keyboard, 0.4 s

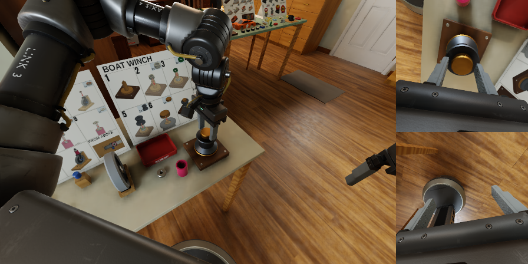R 414 348 146, 0 100 0, 95 0 -31, 110. L 29 391 358, 0 100 0, -57 0 82, 51. Base. Head 18 48. Camera 1287, 0 74 67, 100 0 0

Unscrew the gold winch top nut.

L> f1 s1 e33
